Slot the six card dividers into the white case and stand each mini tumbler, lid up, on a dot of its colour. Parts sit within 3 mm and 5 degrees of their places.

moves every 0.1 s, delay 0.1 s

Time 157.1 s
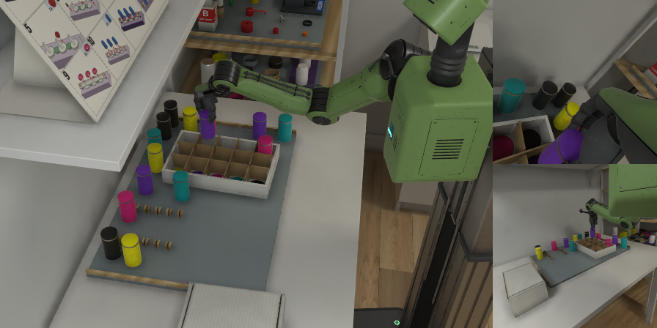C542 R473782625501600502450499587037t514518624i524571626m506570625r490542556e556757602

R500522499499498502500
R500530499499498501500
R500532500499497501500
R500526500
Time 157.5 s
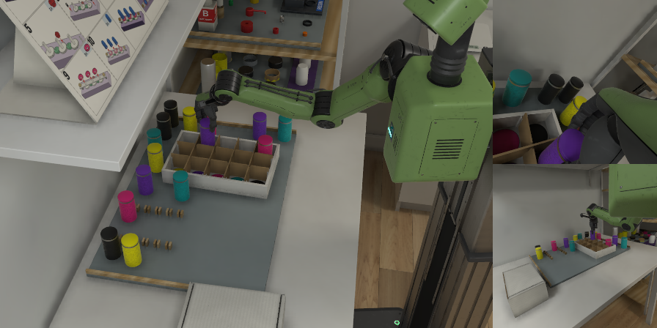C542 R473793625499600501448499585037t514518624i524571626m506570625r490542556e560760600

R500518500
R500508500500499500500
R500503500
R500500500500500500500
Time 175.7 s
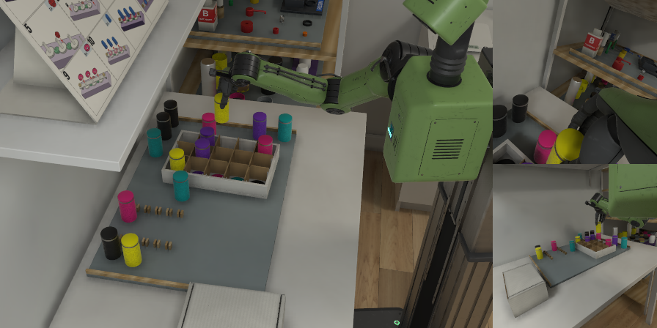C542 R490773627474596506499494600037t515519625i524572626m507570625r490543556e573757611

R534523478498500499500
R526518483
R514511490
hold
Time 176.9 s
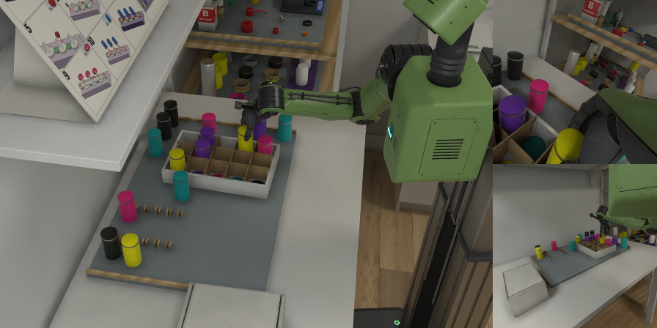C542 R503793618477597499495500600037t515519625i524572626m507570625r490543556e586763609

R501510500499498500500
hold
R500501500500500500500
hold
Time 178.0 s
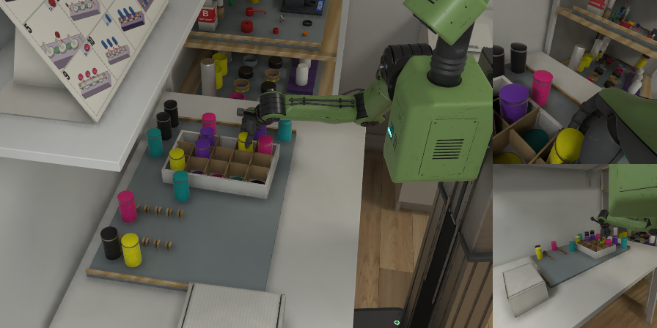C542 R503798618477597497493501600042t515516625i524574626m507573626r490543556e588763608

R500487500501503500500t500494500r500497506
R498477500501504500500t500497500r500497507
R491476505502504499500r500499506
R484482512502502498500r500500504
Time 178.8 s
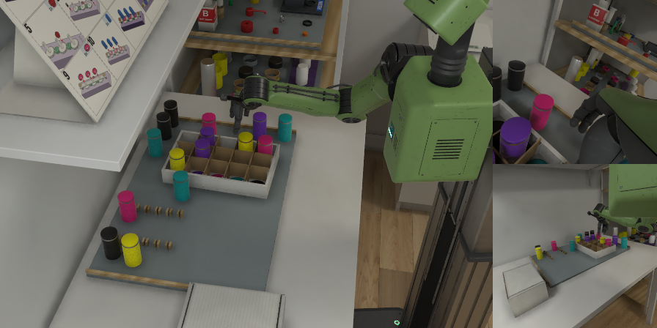C542 R492789627481598501495498600059t515510625i524584626m507584626r490540566e574760608

R462503537501492495500
R467504534500492495500
R478510525500493497500
R488515516500494498500
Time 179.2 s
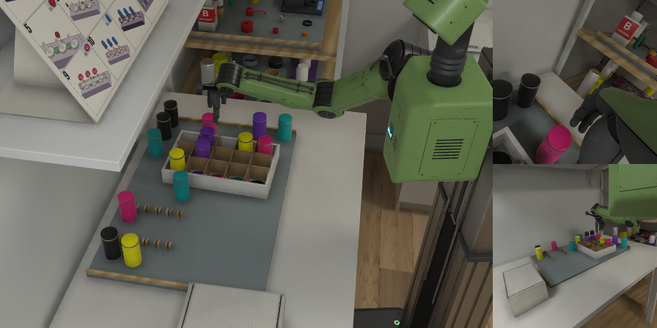C542 R476790642490600500484499599059t515510625i524584626m507584626r490541566e558754607

R496512507
hold
hold
hold
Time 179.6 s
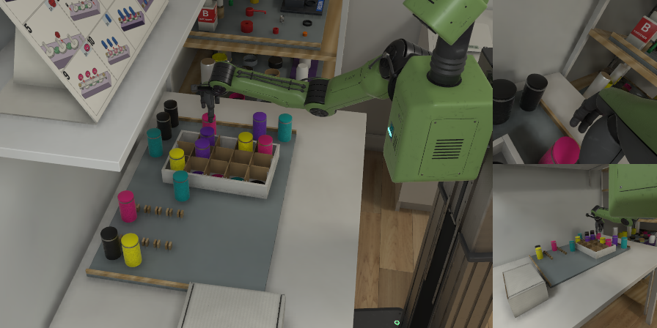C542 R473794646492600499479500598059t515510625i524584626m507584626r490541566e555753606

R500506501t500503500i500496500m500495500
R501512502t500504500
R501514501500499500500i500495500m500495500
R500512500t500504500i500495500m500494500
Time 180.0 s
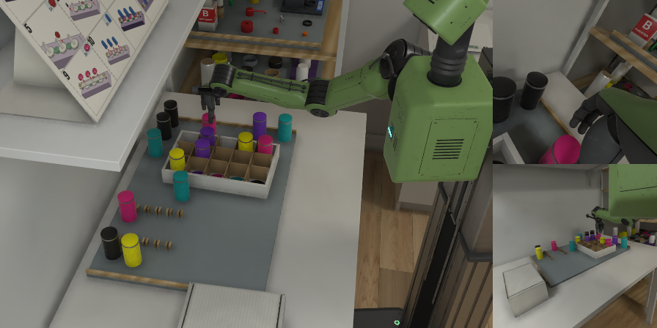C542 R474798647492600498479500598053t515512625i524581626m507579626r490541566e556754606

R500508499500499501500t500504500i500495500m500494500
R500505499t500504500i500494500m500494500
R500502499500500500500t500504500i500494500m500494500
Rt500505500i500494500m500494500
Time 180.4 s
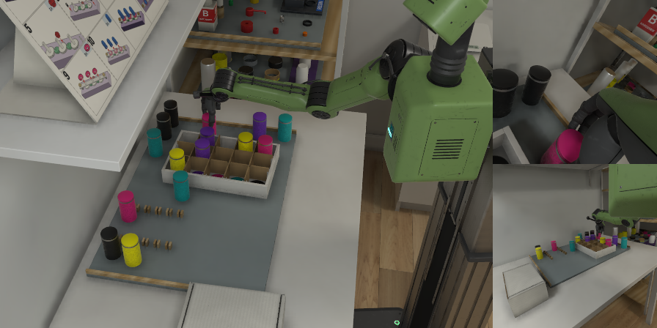C542 R473801646491600498477500597042t515517625i524574626m507573626r490541566e556754605

Rt499500500i500494500m500499500
Rt500503499i499498499m500498499
Rt500509498i499497499m500496498r500500499
Rt501515498i499496499m499494498r500500497
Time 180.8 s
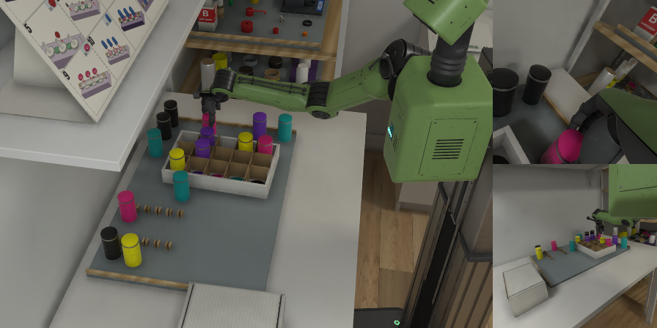C542 R474801646491600498477500597039t515516625i524571626m507570626r490541566e556754605

Rt501515498i499494499m499494498
R499497500i499493499m500493498r500500497
R498486499r500500497
R496473498501501500500
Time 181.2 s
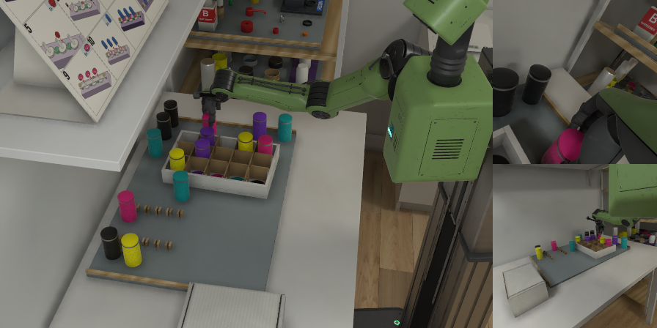C542 R473800646492600498478500597037t515518624i524571626m506570625r490541563e556754605

R493460495r500500497
R490451490500499499500
R488448485500496499500r500501497
R486450480500493499500
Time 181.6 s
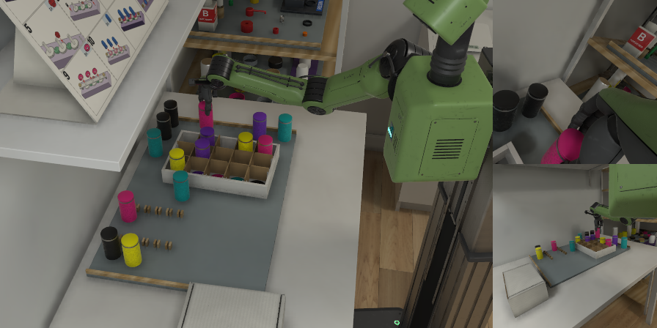C542 R470783643492600499477499597037t515518624i524571626m507570625r490541559e551750606

R484457474500489499500
R482466469500486499500r500501498
R480485465500483500500
R479503463500482500500
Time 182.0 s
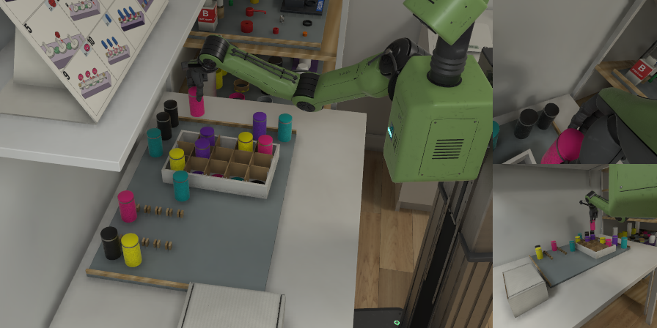C542 R463766632493600498461500592037t515518624i524571626m507570625r490542557e544747602

R481521463500482500500
R484533466500484501500
R490535473500488501500
R495528481499492501500
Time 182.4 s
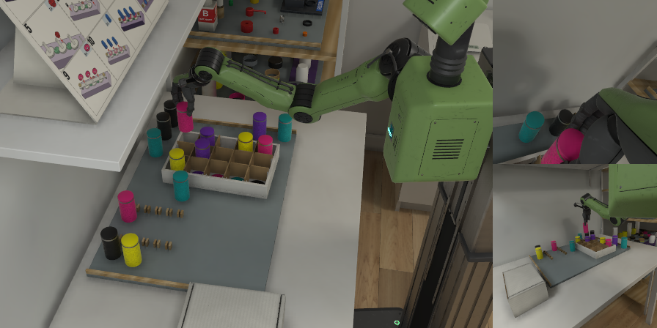C542 R456776618494600496439499580037t515518624i524571626m507570625r490542556e544754594

R498516489
hold
R499500499500500500500
hold
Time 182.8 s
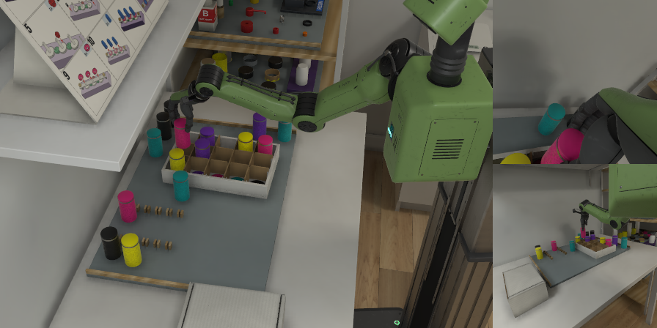C542 R455782614493600495436499577037t515518624i524571626m507570625r490542556e546756592

hold
R501511499500499501500
R501523499
R501531500499498501500
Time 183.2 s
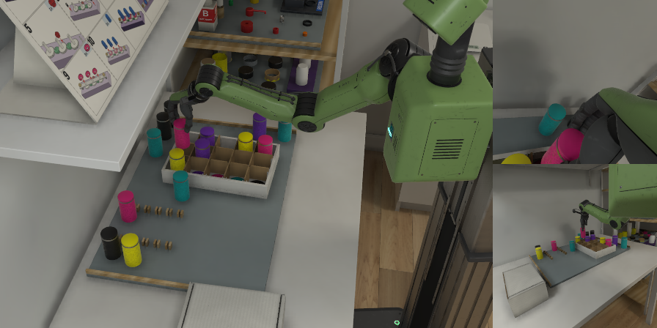C542 R455783614493600495435499576037t515518624i524571626m507570625r490542556e546756592

R500531500
R500527500
R500518500500499500500
R500509500500499500500
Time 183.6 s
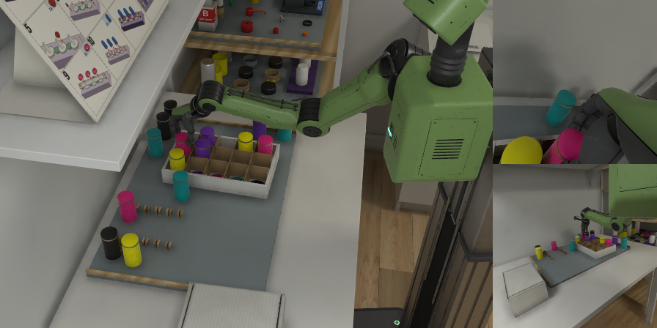C542 R455797614492600494434499575037t515518624i524571626m507570625r490542556e549759590

hold
hold
R500499500t501510499i500494499m500495499r500501500
Rt500503500i500498500m500498500r500501500
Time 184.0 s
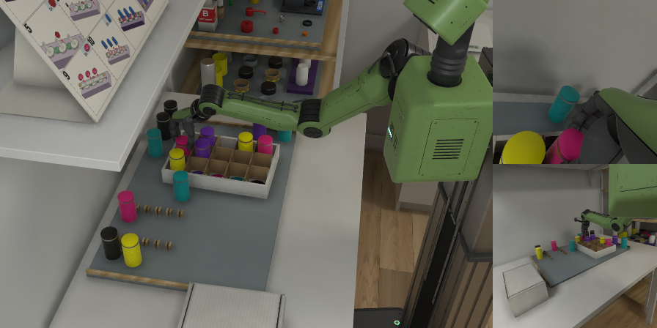C542 R455798614493600494433499574037t515518625i524571626m507570625r490543556e549759590

Rt500499500i500501500m500501500r500499500
R500499500t500498500i499503500m500502500r500499500
Rt500497500i499504500m500504500
R500496500t500496500i500504500m500504500
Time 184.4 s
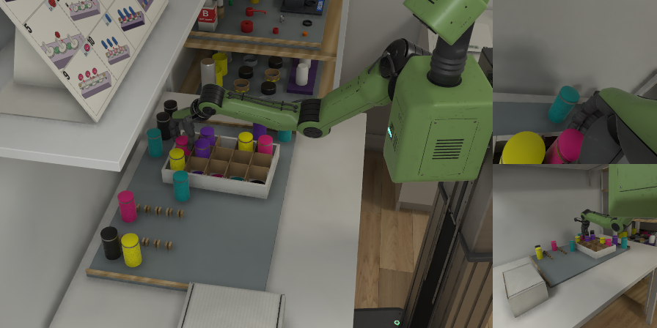C542 R455798614493600494433499574042t515516625i524573626m507572626r490542556e549759590

R500485499500501500500t500492500i500511500m500511500r500499504
R500475497t500495500i500509500r500498506
R499476486501496499500r500499508
R499484472502490498500r500499506
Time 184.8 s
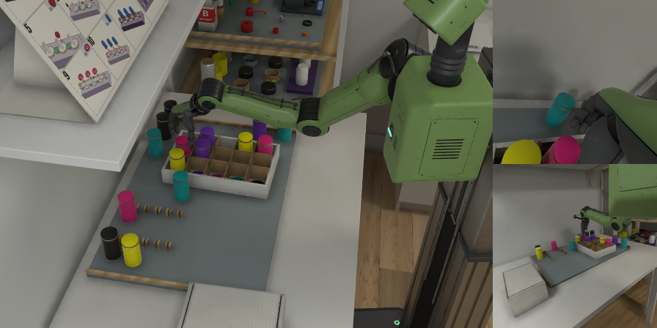C542 R455791613492600495434499575058t515510625i524583626m507582626r490540561e548758591

R499494455502482497500
R499502443503476496500r500500502
R500504438503474497500
R502505441503475498500
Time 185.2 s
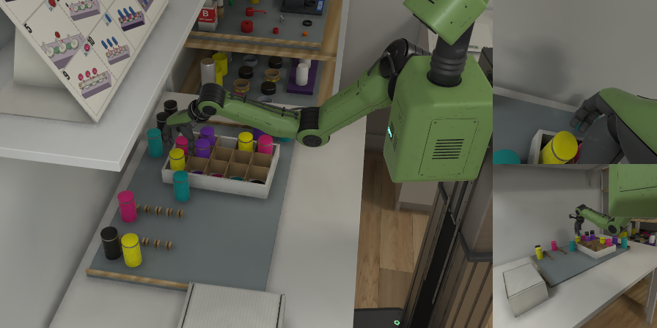C542 R455789594498600497415500553059t515509625i523584626m507584626r490540565e548761584

R502511455502481499500
R502516471501487499500
R500512486
R500506495500498500500
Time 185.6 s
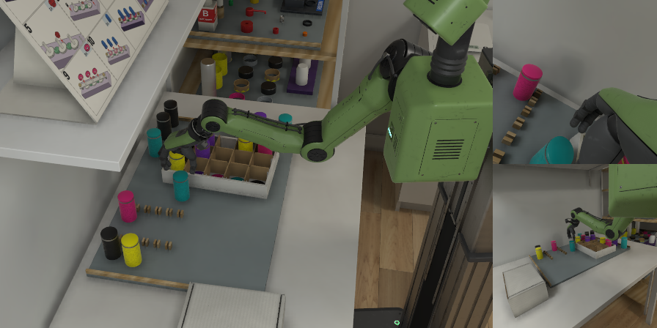C542 R456794577500600500405500530059t515509625i523584626m507584626r490540566e550766573

hold
hold
R500505500t500503500i500497500m500495500
R500511500t500504500
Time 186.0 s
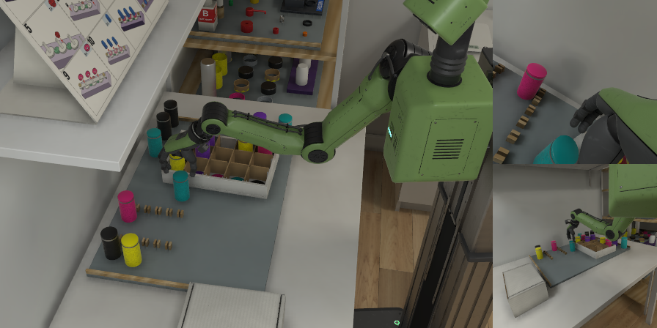C542 R456795577500600500405500530058t515510625i523583626m507583626r490540566e550766573

R500514500i500496500m500494500
R500511500t500504500i500495500m500494500
R500508500500500500500t500504500i500495500m500494500
R500504499t500504500i500495500m500494500
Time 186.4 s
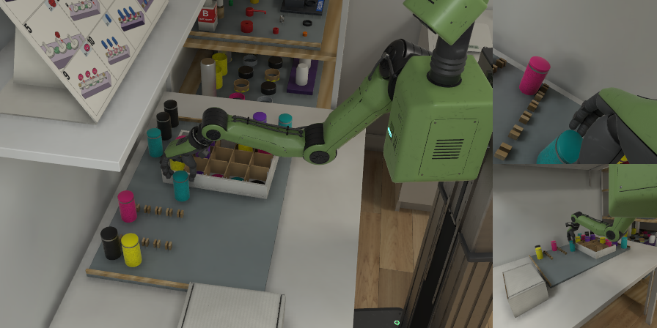C542 R456800577500600500405500530048t515514625i523578626m507576626r490540566e551767572

R500502499t500504500i500494500m500494500
R500501500t500505500i500494500m500494500
Rt500500499i500493499m500499499
Ri500493499
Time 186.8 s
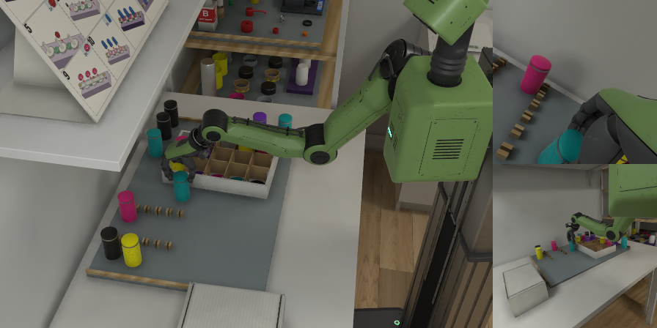C542 R456801577500600500405500530040t515517625i523572626m507571626r490540566e551767572

R500500500t500505499i500497499m500496498
Rt501512499i500497500m500494499r500500498
Ri500498499r500500497
R500497500t501512499i499496499
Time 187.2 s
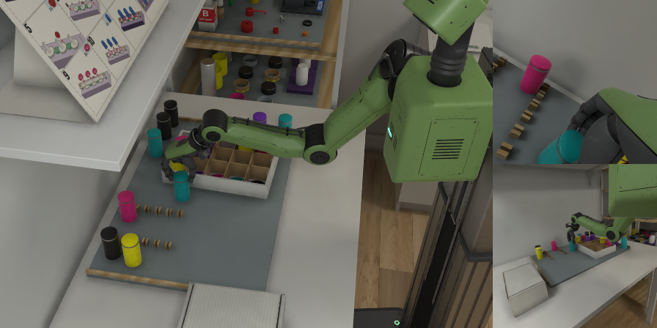C542 R456801577500600500405500530038t515517624i524570626m507570625r490540565e551767572

R500487500i499495499m499494498r500500497
R500474500500501500500r500500497
R504463502500502500500
R510459506500504500500r500500497
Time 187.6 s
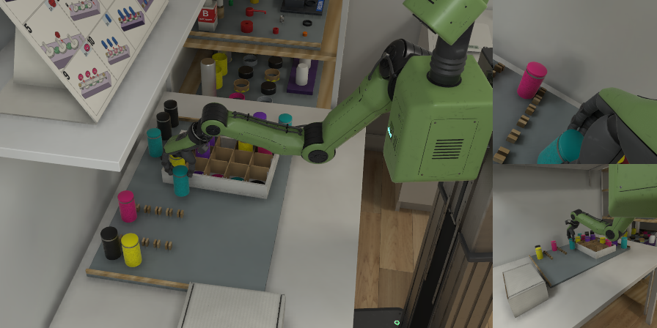C542 R456791577500600500405500531038t515517625i524570626m506570625r490540561e549766573

R522466511500507500500t501512498i499494499m500493498
R534477515500510500500t501513498r500501497
R545491517500512499500t501515498i499493499m500492498
R552499517500513499500r500501498
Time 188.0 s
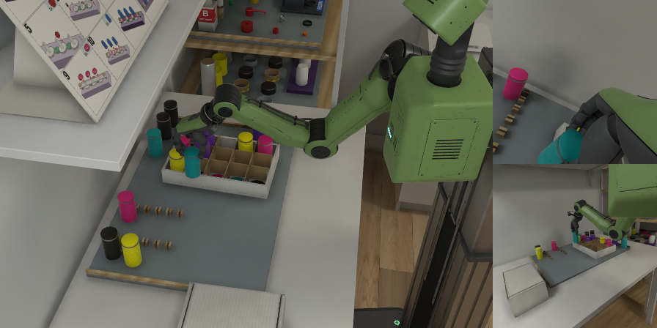C542 R469781583500600500410500544037t515517625i524570626m506569625r490541557e556768580

R554503515501512499500i499493498r500501499
R553503512501511500500m500492497
R545502508501509500500r499501499
R534501505501506500500
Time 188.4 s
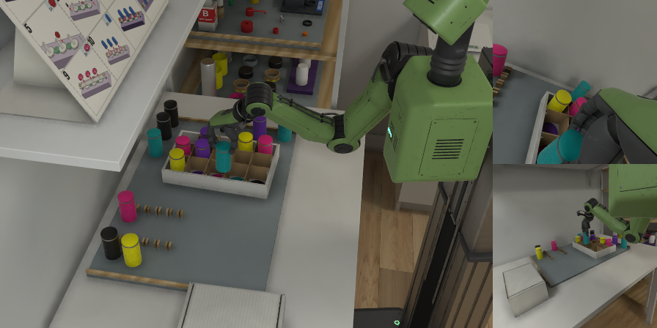C542 R488782588499600501417499556037t515517625i523570625m506569625r490542556e569771588

R519501502
R506501500500501499500
hold
hold
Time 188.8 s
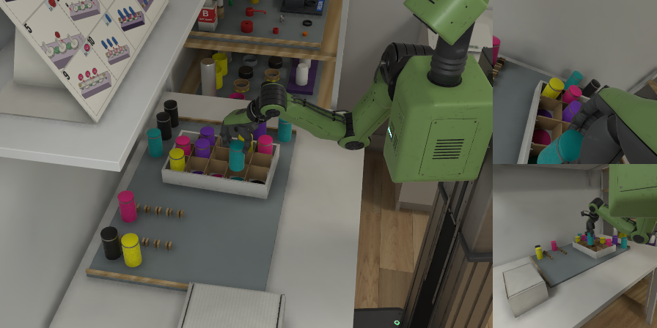C542 R495782589500600502420499559037t515517625i523570625m506569625r489543556e577771592

R499511500500499498500
R498523500500497497500
R498531500500496498500
R499531501499497500500
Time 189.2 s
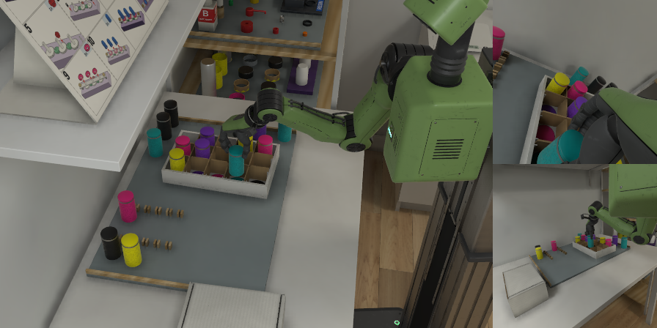C542 R495788589503600502418501557037t515517625i523570625m506569625r489543556e578772591

R501526501499498500500
R501518500
R500509499
hold
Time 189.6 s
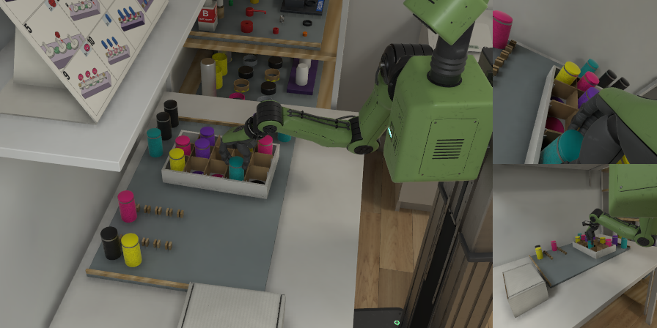C542 R495798589503600501416502555037t515517625i523570625m506569625r489543556e583773590

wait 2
R500500500t500508499i500497500m500496499
R500499500t500499500i500499500m500499500
Rt500498500i500501500m500501500
Rt500497500i500503500m500503500
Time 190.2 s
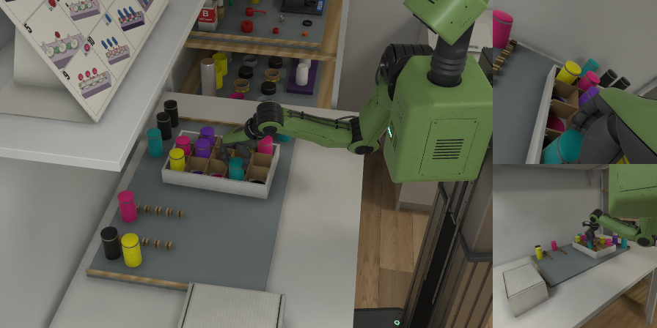C542 R495798589503600500416502555039t515516625i524570626m506569625r489543556e583773590

R499499500t500497500i500504500m500504500
R499497500t500494500i500509500m500511500r500499502
R500486500500501500500t500494500i500511500m500512500r500499505
R498476500501503500500t500497500r500499506
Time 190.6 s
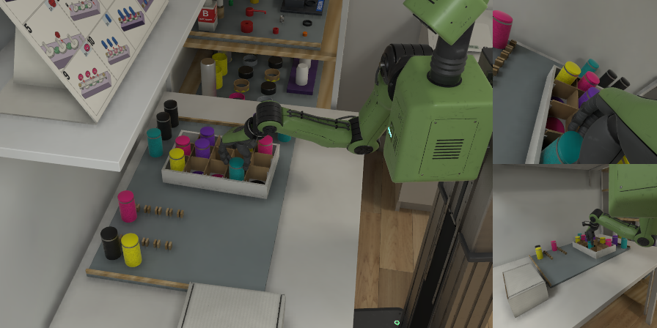C542 R495797589503600501417502555051t515511625i524577626m506577626r489542557e582773590

R487477502500503500500r501499506
R474485504t500501500r501499505
R458495505499500501500r501499504
R446502506498498502500
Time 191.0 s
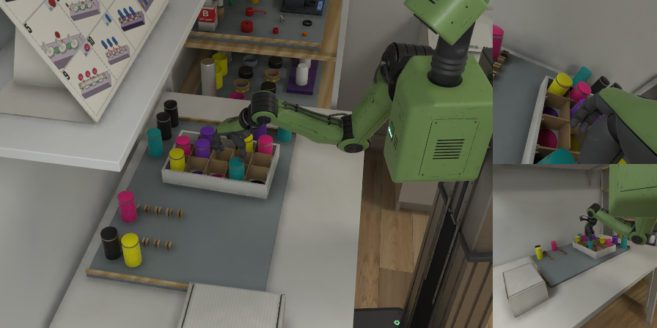C542 R489789590503600501418502558060t515509625i524583626m506584625r490541563e574772589

R439505505498497502500r500500501
R438504503498496502500
R438502500498495502500
R438501496498494503500
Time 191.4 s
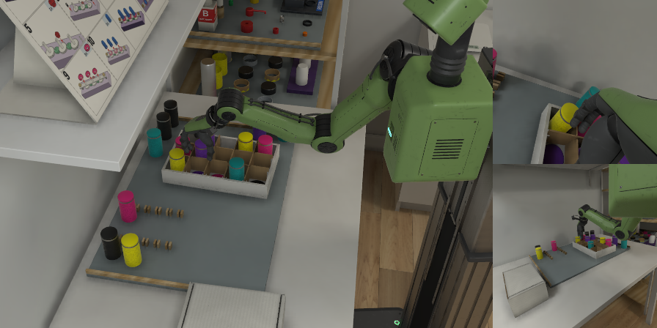C542 R462791592501600497416502554059t515510625i524583626m506584625r490540566e550764581

R439497491498493503500
R441495486498492503500
R449495483498492503500
R459499483499493503500
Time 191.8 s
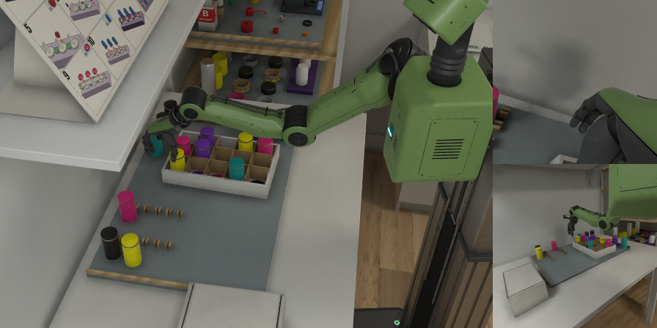C542 R437790587499600494411502545059t515510625i524583626m506584625r490540566e531749574

R475509488499495502500
R489518494
R497515498500499501500
hold
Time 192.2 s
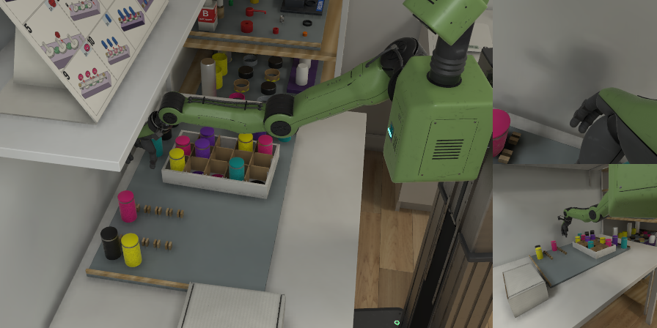C542 R428794583498600492408501539059t515510625i524583626m506584625r490540566e525742571

R500501500500500501500
hold
B500500501
B500500511
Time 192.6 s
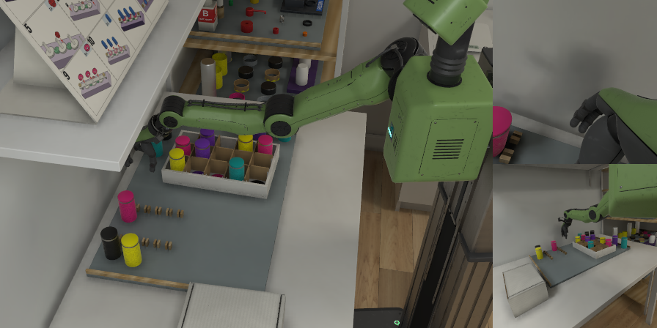C542 R428794583497600492408500539059t515510625i524583626m506584625r490540566e525743571

B500500528
R500500498 B500500544
R499499497 B500500548
B500500538
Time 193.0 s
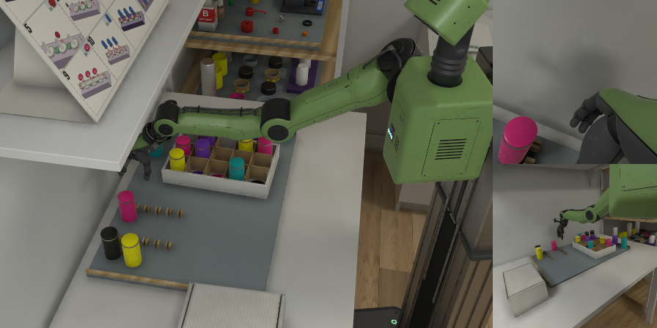C542 R423795570497600492405500533059t515510625i524583626m506584625r490540566e522743565

B500500519
R501500503
hold
hold
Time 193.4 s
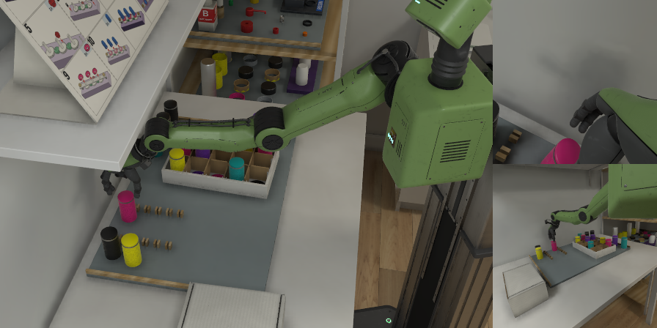C542 R420794556498600492403500526059t515510625i524583626m506584625r490540566e518743558

hold
R500500499
hold
hold
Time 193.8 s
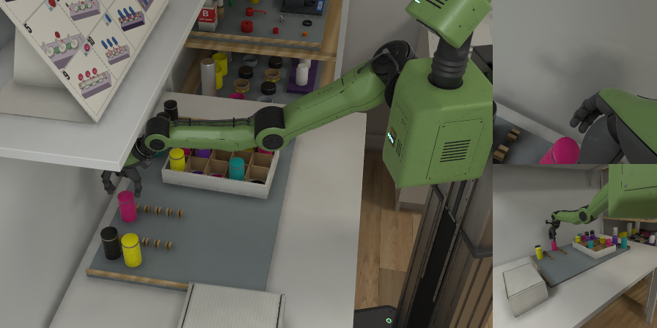C542 R420794556498600492403500526059t515510625i524583626m506584625r490540566e518743558

R500506501t500504500i500495500m500495500
R500512501
R500514501i500495500m500495500
R500512500t500503500i500495500m500495500
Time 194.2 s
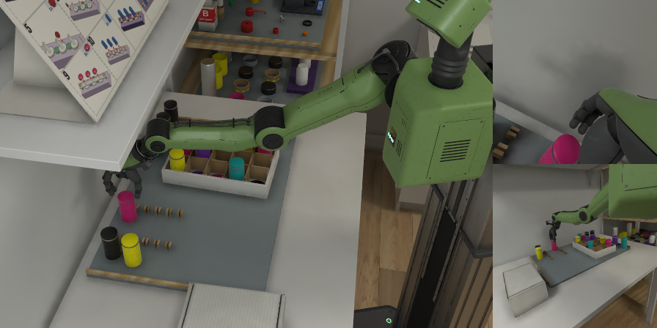C542 R420798557498600492403500526052t515513625i524579626m506580626r490540566e518742558

R500508500t500504500i500495500m500495500
R500504499i500495500m500495500
Rt500504500i500494500m500495500
R500500500t500505500i500494500m500495500
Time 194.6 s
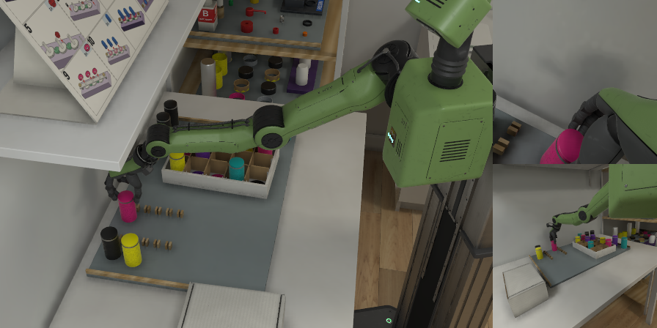C542 R420801557498600491403500526043t515516625i524574626m506574626r490540566e518742558

Rt500505500i500497500m500495500
Rt500500499i500500499m500497500
Rt500506499i499496499m500498499
Rt501512498i499493499m500496498r500500497
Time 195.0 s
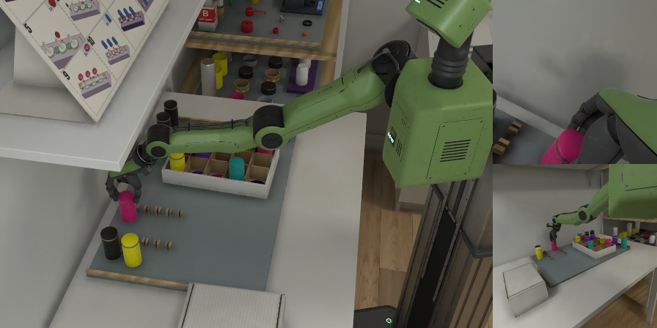C542 R420801557498600491403500526040t515516625i524571625m506570626r490540566e518742558

Ri499494499
R500498500r500500497
R500486500r500500497
R501473503500502500500
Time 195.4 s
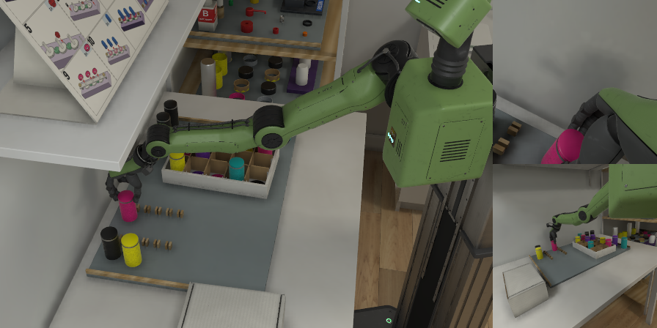C542 R420799557498600492403500526038t515518625i523571625m506570625r490540562e518742558

R507466512499506499500r500500497
R516467522499510498500
R527474532499514498500t501513498i500493499m500495499r500501497
R537483539499518497500t501514498
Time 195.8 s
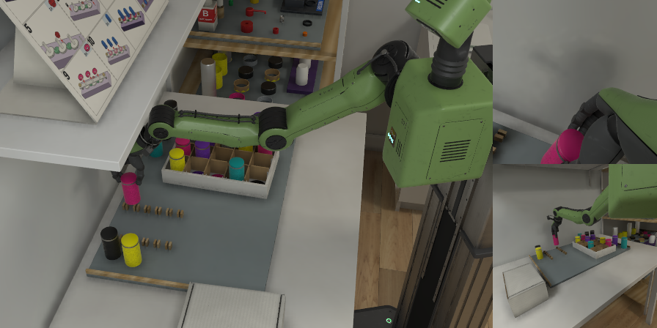C542 R424787563498600491407501536038t515518625i523571625m506570625r490541559e521746562

R545490540499520497500m500494498r500501498
R548493538500520498500r500501498
R552496534501519499500i499492498
R553496530501519499500r499501499
